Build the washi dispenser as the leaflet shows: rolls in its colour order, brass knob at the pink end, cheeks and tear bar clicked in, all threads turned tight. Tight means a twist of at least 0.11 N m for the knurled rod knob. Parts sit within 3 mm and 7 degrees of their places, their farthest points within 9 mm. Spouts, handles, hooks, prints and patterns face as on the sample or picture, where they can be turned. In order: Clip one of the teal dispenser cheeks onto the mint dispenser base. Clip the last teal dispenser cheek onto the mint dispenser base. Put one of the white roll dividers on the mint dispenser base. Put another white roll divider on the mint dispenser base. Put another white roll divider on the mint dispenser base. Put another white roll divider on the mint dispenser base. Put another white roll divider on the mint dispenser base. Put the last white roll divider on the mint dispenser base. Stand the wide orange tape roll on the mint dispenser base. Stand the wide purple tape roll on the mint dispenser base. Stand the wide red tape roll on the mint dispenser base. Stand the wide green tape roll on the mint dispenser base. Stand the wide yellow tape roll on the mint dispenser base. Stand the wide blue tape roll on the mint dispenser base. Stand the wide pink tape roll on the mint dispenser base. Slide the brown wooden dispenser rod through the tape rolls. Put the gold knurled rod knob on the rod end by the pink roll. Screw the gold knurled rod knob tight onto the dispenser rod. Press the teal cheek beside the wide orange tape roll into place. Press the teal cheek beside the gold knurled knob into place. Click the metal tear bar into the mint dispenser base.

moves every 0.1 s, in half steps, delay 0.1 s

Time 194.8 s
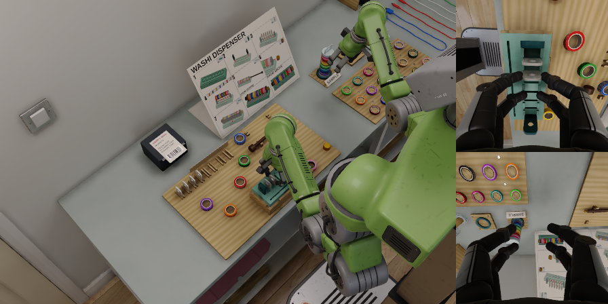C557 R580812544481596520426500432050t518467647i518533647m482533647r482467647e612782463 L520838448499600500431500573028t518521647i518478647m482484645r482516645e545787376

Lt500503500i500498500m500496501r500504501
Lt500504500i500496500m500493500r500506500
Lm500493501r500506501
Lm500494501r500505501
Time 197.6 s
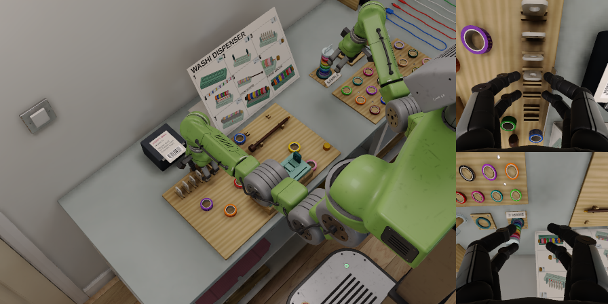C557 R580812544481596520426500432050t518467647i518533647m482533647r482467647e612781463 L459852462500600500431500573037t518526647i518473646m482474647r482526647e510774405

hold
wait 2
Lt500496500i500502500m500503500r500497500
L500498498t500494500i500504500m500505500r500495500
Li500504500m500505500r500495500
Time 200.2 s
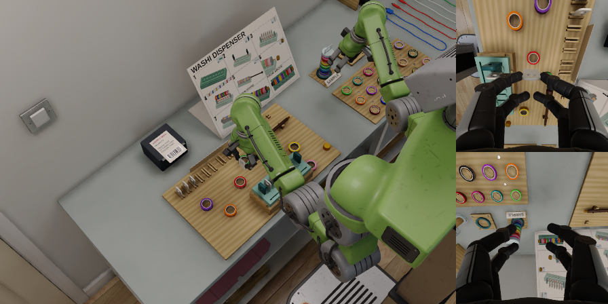C557 R580812544481596520426500432050t518467647i518533647m482533647r482467647e612781463 L499824456499600501431498573025t518519646i518478646m482491642r482509642e535776388

L609506483t500496499i500506499m500494503r500506503
L587528484t500497499i500505499m500493502r500507502
L553538490i500504498r500506501
L524536494t500498499i500503499m500496501r500504501
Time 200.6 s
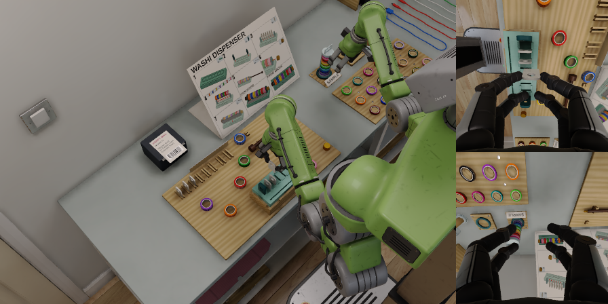C557 R580812544481596520426500432050t518467647i518533647m482533647r482467647e612781463 L521824452499600500431499573026t518520647i518477647m482486645r482513645e544779380

L506534498m500497501r500503501
L502532498i500502500
L500528498t500498500m500498501r500502501
L502522496
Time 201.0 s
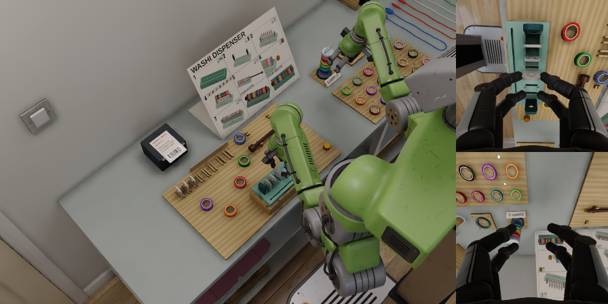C557 R580812544481596520426500432050t518467647i518533647m482533647r482467647e612781463 L524832452500600500431500573027t518520646i518477646m482482646r482517646e545783379

L500512496t500499500
Lm500499500r500501500
hold
hold
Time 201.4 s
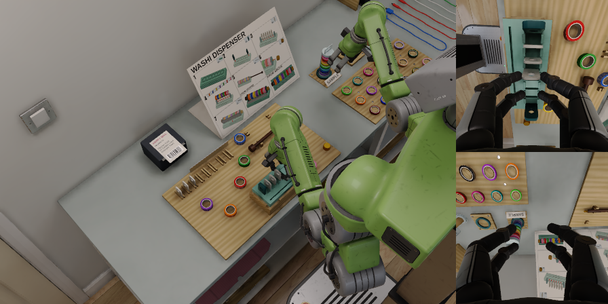C557 R580812544481596520426500432050t518467647i518533647m482533647r482467647e612781463 L524835452500600500431500573028t518520647i518476647m482481646r482519646e545784378

Li500502500
hold
hold
L500500500498500496500i500502499
L500502504494498494500
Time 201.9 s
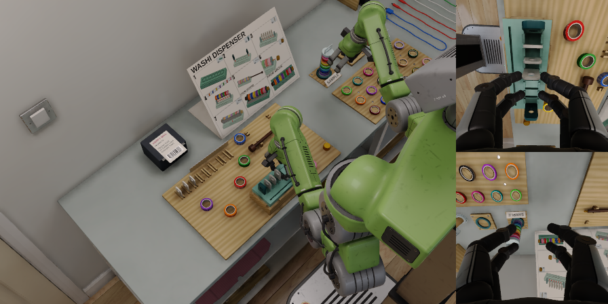C557 R580812544481596520426500432050t518467647i518533647m482533647r482467647e612781463 L524835452500600500431500573028t518520647i518476647m482480646r482519646e545784378

L500508502
L498514500
L500516498
L500512498
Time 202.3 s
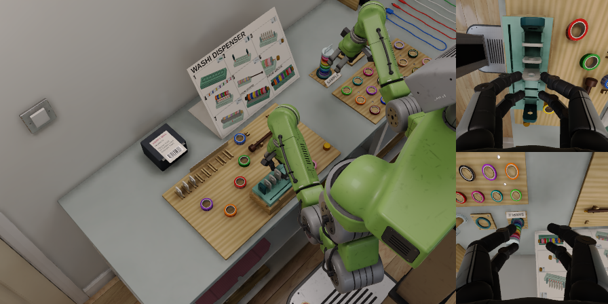C557 R580812544481596520426500432050t518467647i518533647m482533647r482467647e612781463 L524837453502600497431504572028t518520647i518476647m482480646r482519646e544784381

hold
L500502496
hold
hold
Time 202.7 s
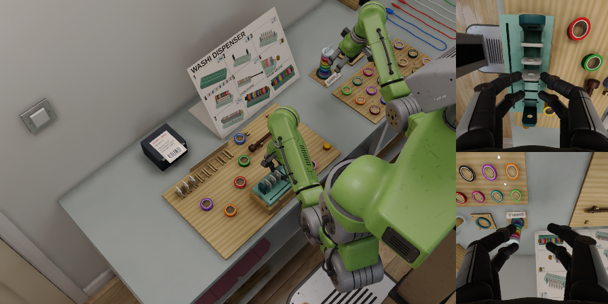C557 R580812544481596520426500432050t518467647i518533647m482533647r482467647e612781463 L524838453502600497431504572028t518520647i518476647m482480646r482519646e544785381

Li500501500
Lt500499500
Lt500501500i500499500
Lt500502500i500499500m500498500r500502500
Lt500503500i500498500m500497500r500503500
Lt500503500i500497500m500496500r500504500
